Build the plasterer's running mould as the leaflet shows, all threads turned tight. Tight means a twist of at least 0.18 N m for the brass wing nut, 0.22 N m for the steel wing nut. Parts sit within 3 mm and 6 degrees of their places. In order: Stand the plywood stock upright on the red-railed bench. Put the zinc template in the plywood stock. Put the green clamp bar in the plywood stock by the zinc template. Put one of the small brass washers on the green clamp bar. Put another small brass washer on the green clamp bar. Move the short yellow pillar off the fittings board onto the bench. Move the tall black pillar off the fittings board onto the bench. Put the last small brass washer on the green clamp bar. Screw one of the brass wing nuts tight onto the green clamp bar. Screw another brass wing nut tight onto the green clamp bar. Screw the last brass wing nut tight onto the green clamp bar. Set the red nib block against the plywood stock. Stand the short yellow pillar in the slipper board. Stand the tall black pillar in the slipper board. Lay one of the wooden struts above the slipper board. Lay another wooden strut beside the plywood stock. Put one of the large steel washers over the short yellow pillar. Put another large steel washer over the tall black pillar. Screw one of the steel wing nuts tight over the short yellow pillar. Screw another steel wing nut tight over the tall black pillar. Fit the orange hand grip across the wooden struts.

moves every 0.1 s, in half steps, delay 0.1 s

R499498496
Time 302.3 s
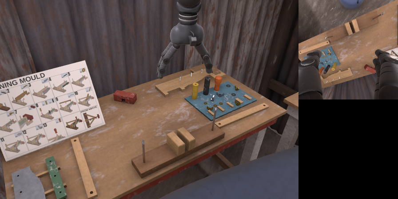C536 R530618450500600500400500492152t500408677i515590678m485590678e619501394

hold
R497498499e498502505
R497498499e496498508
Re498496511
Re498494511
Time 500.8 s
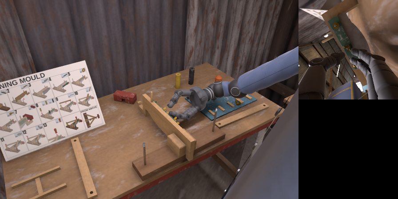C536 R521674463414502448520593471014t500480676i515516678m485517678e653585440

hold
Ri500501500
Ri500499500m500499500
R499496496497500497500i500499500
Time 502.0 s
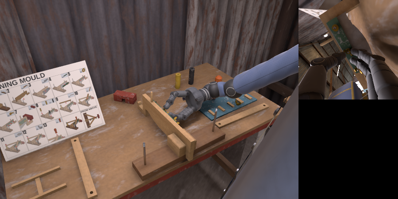C536 R517674462415502447534579449012t500482676i515516678m485517678e653587440

R498492501424502452500
R496492501424500450500
R496494501424500452500
R495494504422502451500
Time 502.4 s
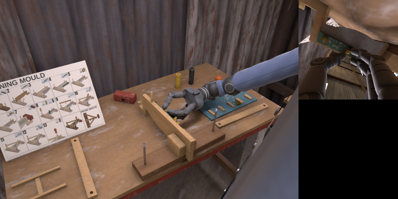C536 R517673463415502447552515416012t500482676i515516678m485517678e655590437

R497496503424502450500
R497496503424500450500
R494498502422500451500
R494500502422502451500
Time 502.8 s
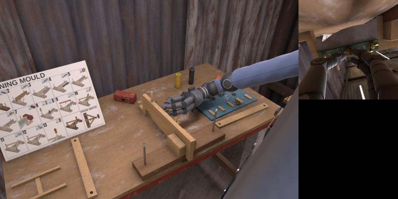C536 R516673464415501447545448427012t500482676i515517678m485517678e656595435

R497500503423502448500e494518494
R498500501423500448500t500500501
R498502501422500451500
R498502501422502451500
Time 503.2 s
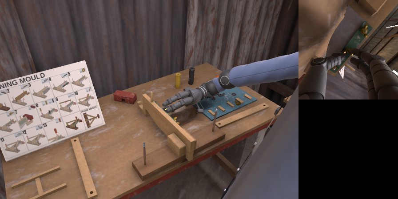C536 R516674465415502447520409465012t500482677i515517678m485517678e656599433

R497502499424502450500
R499502498422502451500
R499504496422500451500t500501499i500499500
R499502496430500456500
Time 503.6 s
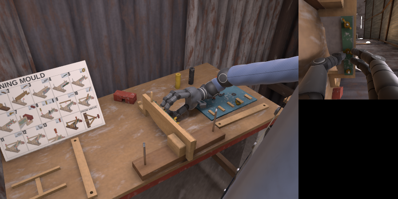C536 R515675465415502447481406527013t500481677i515517678m485517678e654605431

R499500496459500474500
hold
hold
R499494496524500515500t500500499i500501500m500502500
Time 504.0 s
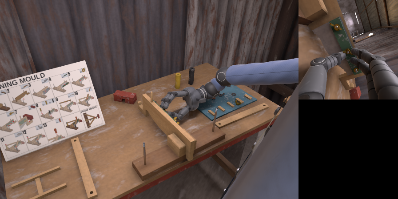C536 R515675465415502447476409535013t500481677i515517678m485517678e653607430

R502492499546500529500
R515494507534500520500t500499499
R533496516513500506500t500503500i500497500m500497500
R548496524513498500500t500501500i500499500m500499500
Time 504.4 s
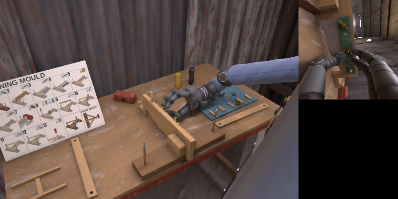C536 R519675467415502448488402515014t500481676i515518678m485518678e655604431

R558494527527498499500t500502501i500497500m500497500
R568488525548496498500t500500501m500499500
R577488522563492497500t500501500
R576486518568486495500t500501500m500499500e536406517
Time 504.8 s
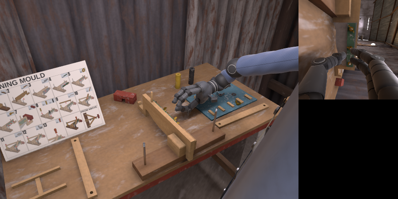C536 R533674473417520448487402483010t500483677i515515678m485516678e663587434

R569488516568482495500
R561490513566478494500
R557488512563474493500
R555488511563470491500
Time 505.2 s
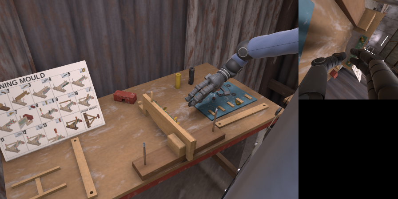C536 R548673477425547453491423437009t500484677i515515678m485515678e671570435

R556490510564466490500
R556490510564460489500
R556488510561456487500
R555490511559452486500
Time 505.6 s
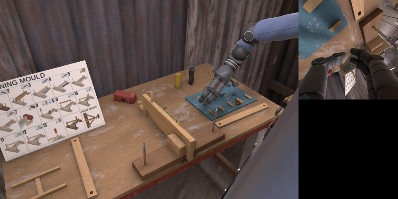C536 R561672480442572462509460409009t500484677i515515678m485515678e676558434

R556492510555450483500
R556492508552446480500
R556492508548444479500
R556492510545442476500
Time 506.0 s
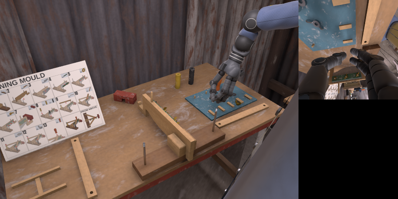C536 R576672483467592478547496412008t500484677i515515678m485515678e679551433

R558496509541440473500
R563498510536438471500
R567500511531438468500e487484511
R568506513527440467500
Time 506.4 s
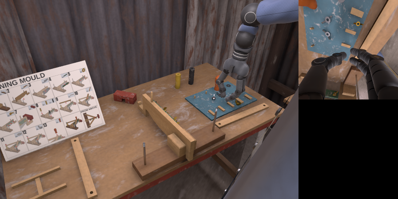C536 R592672486494600494582501443008t500484677i515515678m485515678e679547433

R570514514522440467500
R561522511517454471500
R540530505511472482500
R520526502505486490500
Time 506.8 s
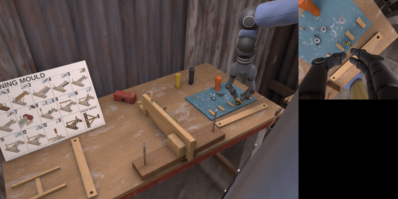C536 R604678489511599505594491469008t500484677i515515678m485515678e678547434

hold
R499500496
hold
hold
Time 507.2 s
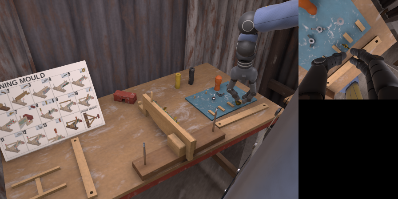C536 R604679489512599505595490469008t500484677i515515678m485515678e677548434

hold
R502496499500490500500
R505498502498478501500
R510508503498472501500
R510518503500472500500
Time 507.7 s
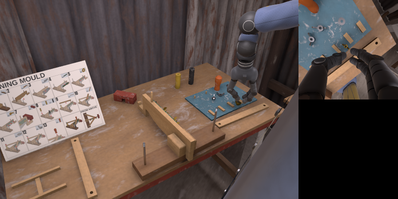C536 R605679490512599506597490480008t500484677i515515678m485515678e678548434

R506524500
R501524497
R499524496
R499522496
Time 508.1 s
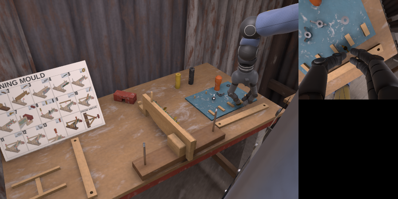C536 R606685490511599507599490489008t500484677i515515678m485515678e677550434

R499512498
Rt500505500i500495500m500496500
Rt500505500m500495500
R499496496t500505500i500494500m500495500
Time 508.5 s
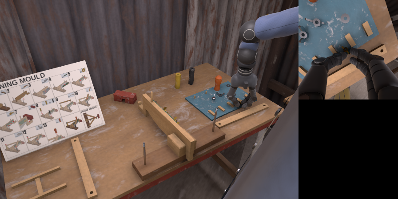C536 R606688490511599507599490489002t500487677i515512678m485512678e677550434

Rt500505500i500495500m500495500
Rt500502499i500498499m500498499
Rt500505498i500496498m500497499
Rt500506497i500495497m500496498
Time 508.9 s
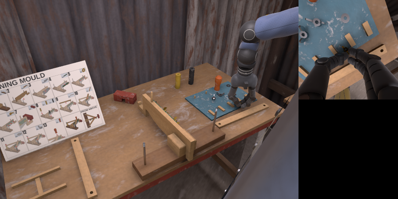C536 R606688490511599507599490489000t500490676i515509678m485508677e677550434

hold
Rt500506498i500494498
R499494498t500505498
R499478498e502492499
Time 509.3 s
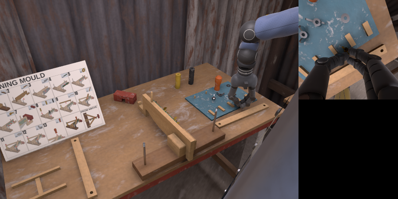C536 R606688490511599507599490489000t500492676i515509678m485506677e677550434

R499462496500502500500m500498499e504486499
R495448498497506503500
R487440498494512508500i500493497
R464432500487526517500
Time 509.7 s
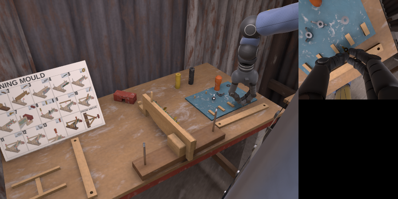C536 R604678490508600505599493485000t500492676i515509678m485506677e680547433

R439428502479540526500
R421432504471552531500
R411440505463560534500
R409452506456562532500e469504521
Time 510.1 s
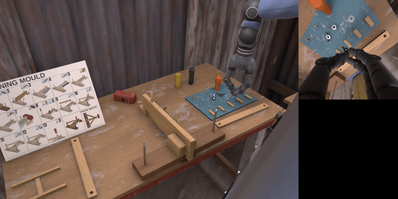C536 R591666490489599489589505455000t500492676i515508678m485506677e678546434

R411462505451560530500e462510526
R410472503448558526500
R412482503443556524500
R410490502437554520500
